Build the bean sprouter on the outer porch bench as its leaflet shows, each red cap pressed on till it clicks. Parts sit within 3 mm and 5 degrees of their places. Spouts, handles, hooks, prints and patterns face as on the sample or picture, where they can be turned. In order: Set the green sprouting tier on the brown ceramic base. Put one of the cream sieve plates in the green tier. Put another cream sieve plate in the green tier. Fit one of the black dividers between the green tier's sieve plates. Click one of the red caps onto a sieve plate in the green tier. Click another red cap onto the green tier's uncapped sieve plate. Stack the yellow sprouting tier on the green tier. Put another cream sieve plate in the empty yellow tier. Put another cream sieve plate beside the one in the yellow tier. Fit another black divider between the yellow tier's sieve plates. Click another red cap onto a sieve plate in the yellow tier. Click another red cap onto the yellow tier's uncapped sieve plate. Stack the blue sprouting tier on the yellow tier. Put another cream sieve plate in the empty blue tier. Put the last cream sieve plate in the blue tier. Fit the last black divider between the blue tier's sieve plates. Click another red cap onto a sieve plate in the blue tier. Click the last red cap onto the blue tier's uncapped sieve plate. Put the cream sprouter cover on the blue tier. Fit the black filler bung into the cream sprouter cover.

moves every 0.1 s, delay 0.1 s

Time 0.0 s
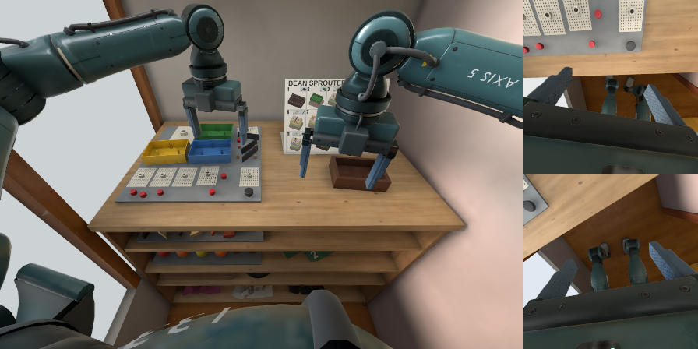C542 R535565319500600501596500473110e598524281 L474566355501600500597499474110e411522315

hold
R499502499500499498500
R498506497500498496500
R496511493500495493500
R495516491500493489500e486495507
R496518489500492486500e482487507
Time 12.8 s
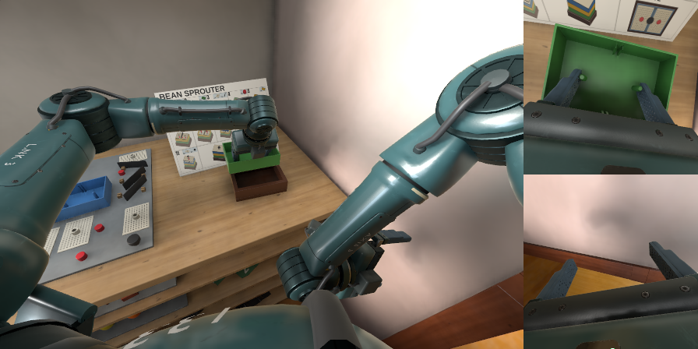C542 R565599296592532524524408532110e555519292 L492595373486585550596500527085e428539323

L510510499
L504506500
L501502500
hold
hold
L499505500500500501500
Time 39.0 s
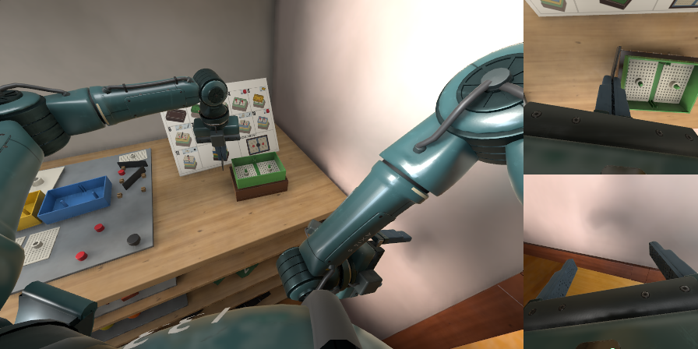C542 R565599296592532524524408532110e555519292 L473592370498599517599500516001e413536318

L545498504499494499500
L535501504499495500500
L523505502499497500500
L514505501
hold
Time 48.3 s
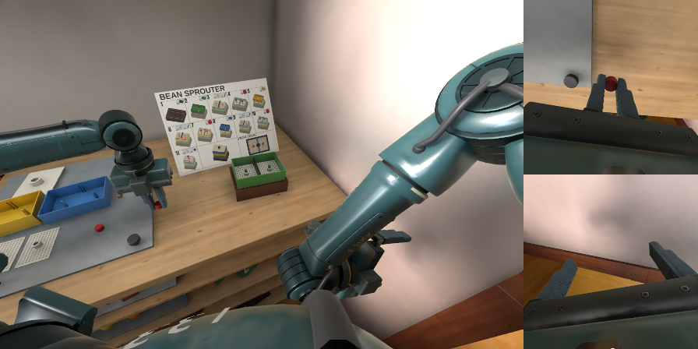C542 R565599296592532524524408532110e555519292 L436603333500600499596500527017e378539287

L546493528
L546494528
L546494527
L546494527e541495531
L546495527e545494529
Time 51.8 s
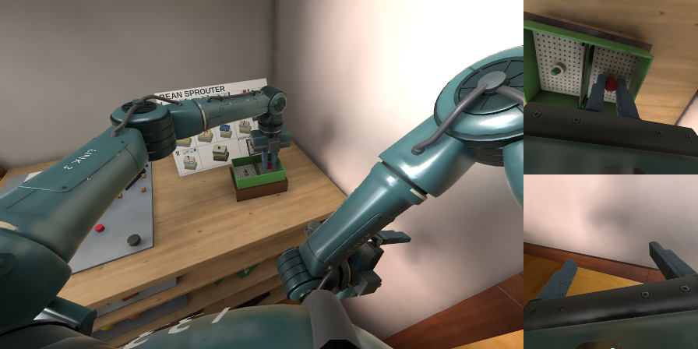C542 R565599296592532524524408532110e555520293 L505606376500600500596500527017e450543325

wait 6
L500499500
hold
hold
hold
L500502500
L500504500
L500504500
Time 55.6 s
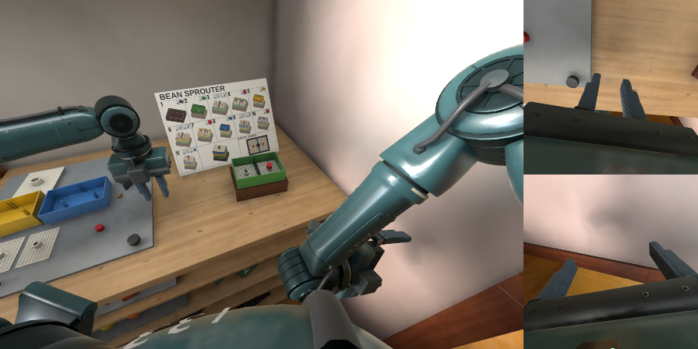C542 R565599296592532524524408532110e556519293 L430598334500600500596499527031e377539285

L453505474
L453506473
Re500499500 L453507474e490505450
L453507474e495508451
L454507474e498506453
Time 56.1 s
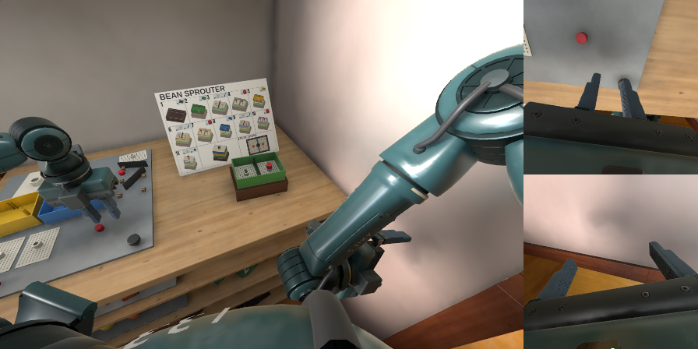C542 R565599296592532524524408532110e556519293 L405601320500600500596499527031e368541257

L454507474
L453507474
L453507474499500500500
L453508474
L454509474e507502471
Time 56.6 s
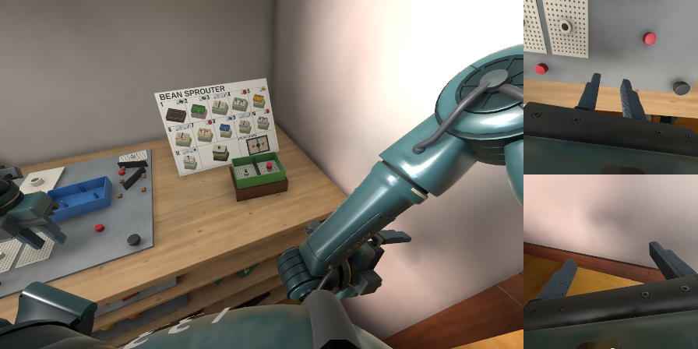C542 R565599296592532524524408532110e555519293 L379605305501600500596500527031e369542234

L455510474e507503475
L457510476e506501481
L462510479500500500500e505500485
L470509484e504503489
L481508489e502502495
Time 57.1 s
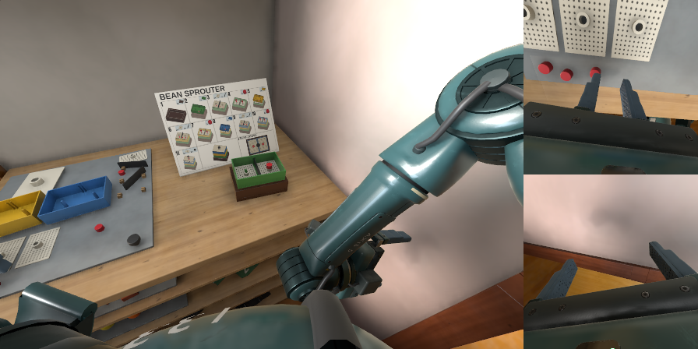C542 R565599296592532524524408532110e555519293 L357610293501600500596500527031e372542221

L489506494
L495504498
hold
hold
hold
hold
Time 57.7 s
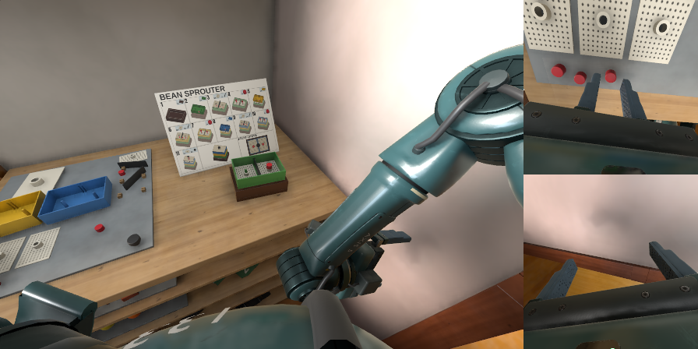C542 R565599296592532524524408532110e555519293 L352613290500600500596500527031e373543220

L501503499
L501508498
L500513498
L500515499
L500513499
L500508500
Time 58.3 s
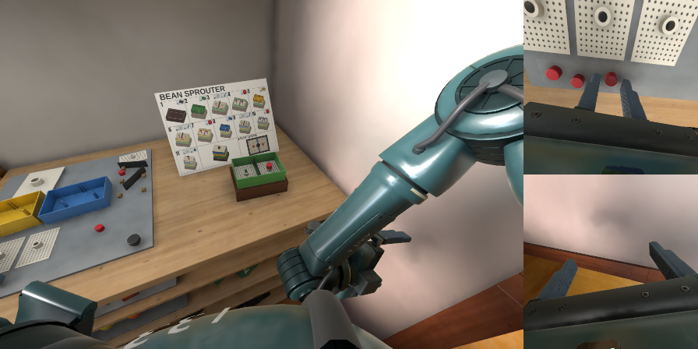C542 R565599296592532524524408532110e555519293 L353618290500600500596500527031e373544220

L500504500
hold
hold
L500499500500500500469
hold
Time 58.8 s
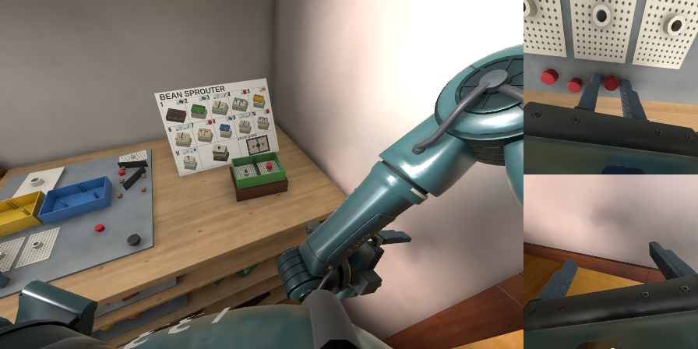C542 R565599296592532524524408532110e555519293 L353620289500600500596500527031e373544221

L500500500
hold
L500499500
L500494500
L503488501
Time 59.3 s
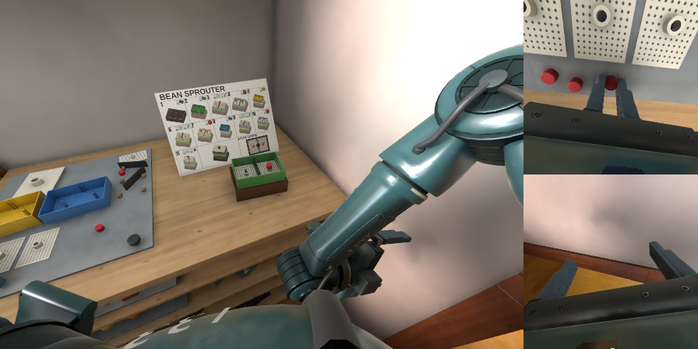C542 R565599296592532524524408532110e555519293 L353620289500600500596500527017e373544221

L516484509e500501500
L529483518
L538485524
L542488525
L545490527500500500500
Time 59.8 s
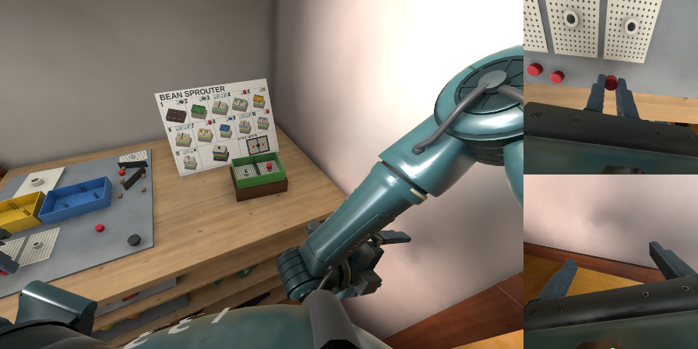C542 R565599296592532524524408532110e555520293 L363612296500600500596500527017e372543223

L545491527e493501528
L545491527e494503533
L545491528
L545492528
L545493527501500500500
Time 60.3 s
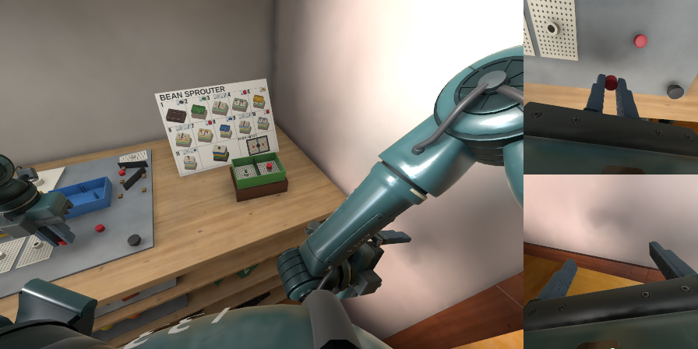C542 R565599296592532524524408532110e555520293 L388607311500600500596500527017e368543240

L545493527
L545493528
L545493528
L545493528
L546493527
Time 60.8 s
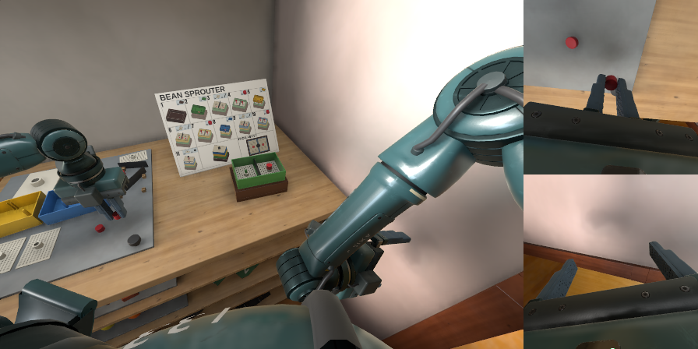C542 R565599296592532524524408532110e555520293 L413603326500600500596500527017e370541265

L546494527
L546495527
L545495527
L545494527e530494542
L546495528e533492540
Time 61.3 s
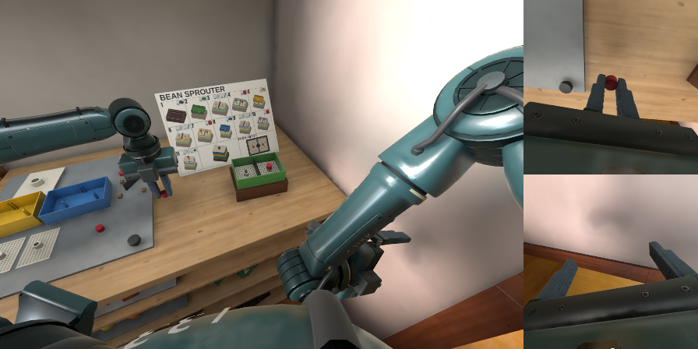C542 R565599296592532524524408532110e555520293 L437600341500600500596500527017e382538292

L546495528
L545496527
L545496526
L546497527
L546498527
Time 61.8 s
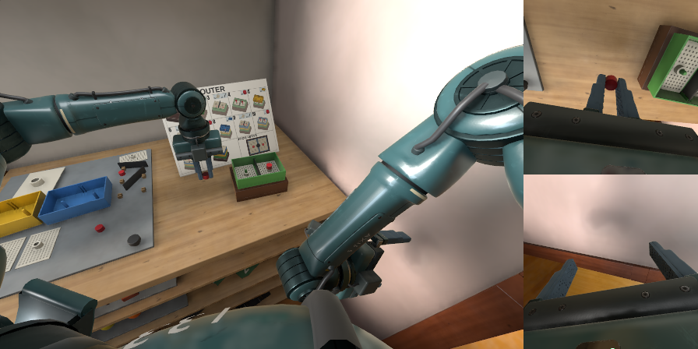C542 R565599296592532524524408532110e555520293 L462598356500600499596500527017e402536312

L543499525e545499521
L537501522e541498516
L529502518
L519504512500500499500
L511504507
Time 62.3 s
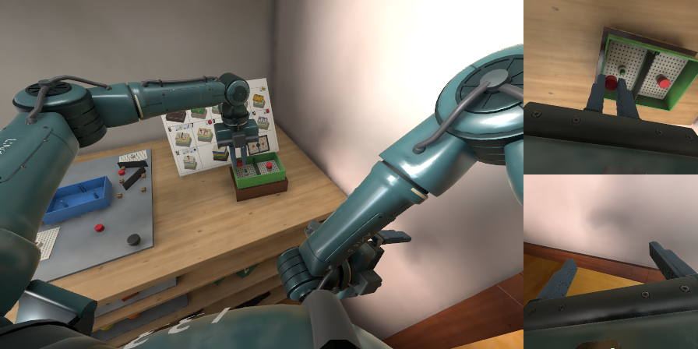C542 R565599296592532524524408532110e555519292 L483597369500600500596500527017e425535323

L505503503
hold
hold
hold
L499505500
L499509499
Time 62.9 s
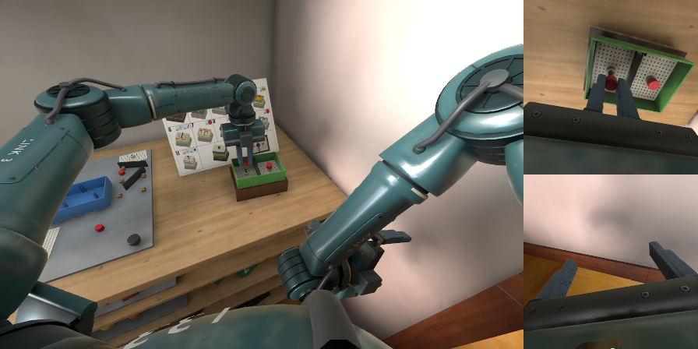C542 R565599296592532524524408532110e555519292 L486598370500600500596500527017e429536323

L499511499
L500510500
L500509500
L500508500
L500509500
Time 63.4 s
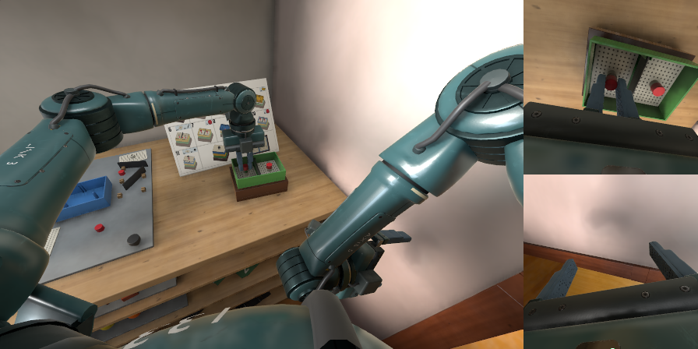C542 R565599296592532524524408532110e555519293 L486603370500600500596500527017e428539323

L500512500
L500514501
L500516501
L500517501
L500516501
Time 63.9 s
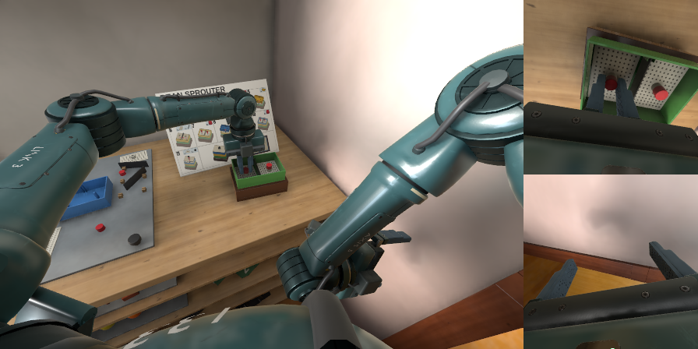C542 R566599297592532524524408531110e555520293 L486606371501600500596499528017e429541324

L500509501
L499502501
L500499501
L500497501
hold
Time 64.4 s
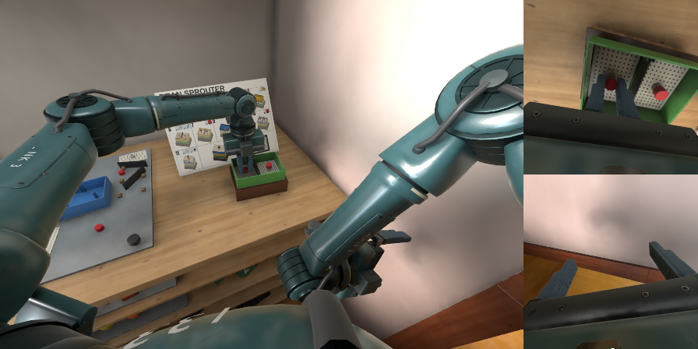C542 R565599296592532524524408532110e555519292 L486606370500600500596500527017e429540323

hold
hold
hold
hold
L500501500
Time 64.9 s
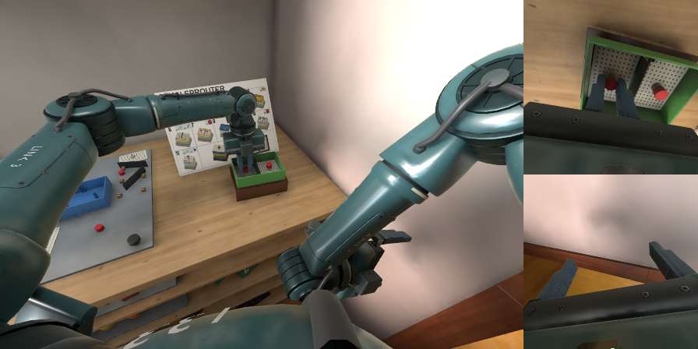C542 R565599296592532524524408532110e555519292 L486605370500600499596500527017e429540324

L500502500
hold
L500501500500500500511
L500500500
hold
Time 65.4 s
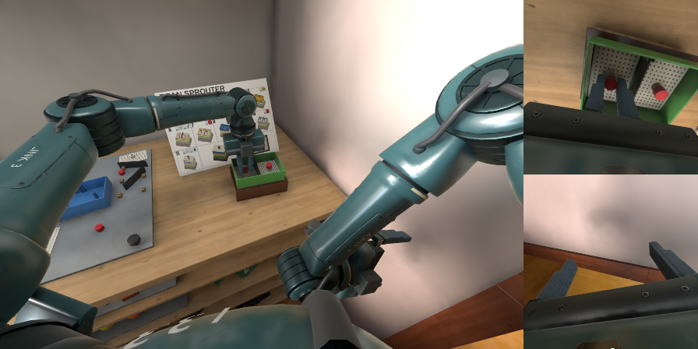C542 R565599296592532524524408532110e555519293 L486606370500600500596500527023e429540324

L500500500
L500499500
L500493500e499493500
L499485500
L498471499
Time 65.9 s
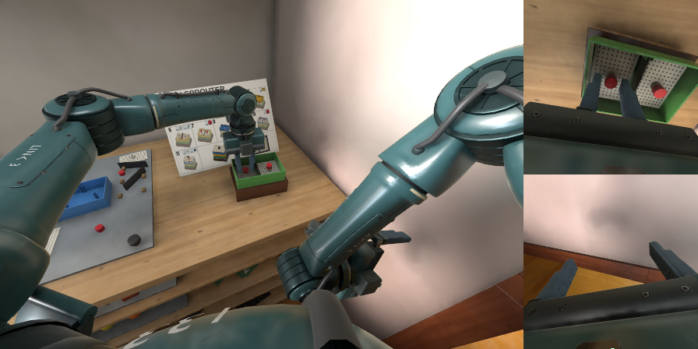C542 R565599296592532524524408532110e555520293 L486604370500600500596500527028e429540323

L493462498
L475470494501499501500
L456486490502498501540
L446496488502498501540e453495481
L445499488502498501540e452496476
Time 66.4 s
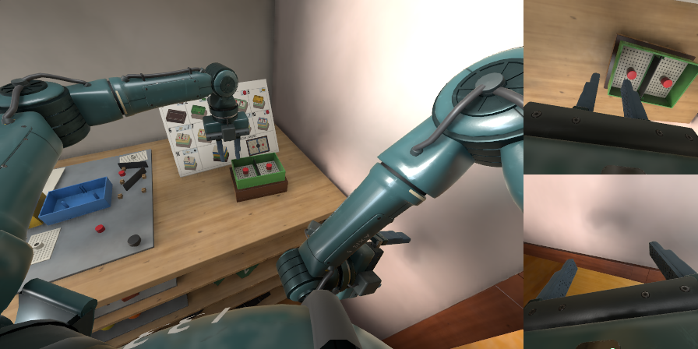C542 R566599296592532524524408532110e555520293 L473591367500600502596500529038e418534320

L447500488502498501540
L447501488502498501540
L445502488502498502540
L446502487502498501500
L446502487502498501500
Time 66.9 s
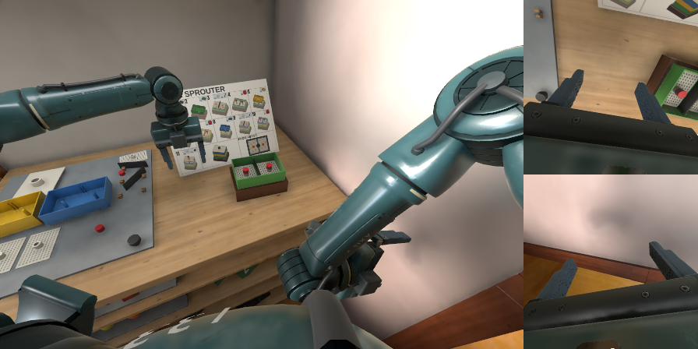C542 R566599296592532524524408532110e555520293 L443591360497600506595500533083e394534306

L446503488502498501500
L446503488502498501500
L446503488502498501500
L446504487502498502500
L447504487502498502500
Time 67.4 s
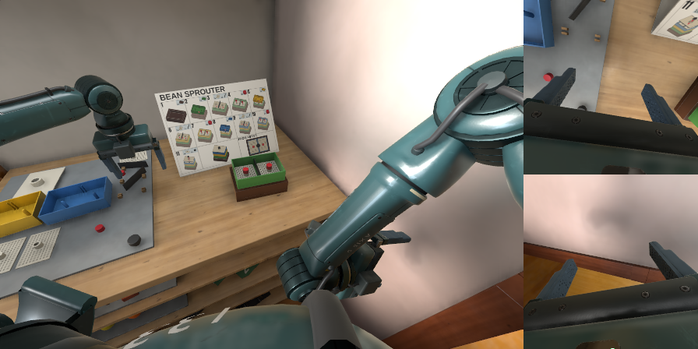C542 R566599296592532524524408532110e555520293 L414593353496599511593500536101e378538286

L447504488502498501500
L447504488502497501500
L446505488e491506470
L446505488502498501500e494507472
L447504488502498501500e495506474
